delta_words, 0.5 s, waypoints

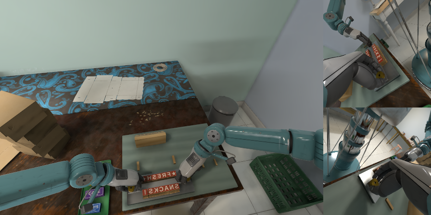R 102 619 219, 1 100 0, -85 1 -53, 19, tips 14 30 124, 24 64 125, 7 65 125. L -115 618 179, -1 100 0, -97 -1 -25, 19, tips 16 -29 124, 24 -63 125, 6 -63 125. Base. Camera 1420, 0 72 70, 100 0 0

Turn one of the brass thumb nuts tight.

R down 1 near 1 cw 52 close 15t500511497i499496499m500494498 L left 1 down 1 away 1 cw 53 close 15t501488497i499506498m500505498 B500500500
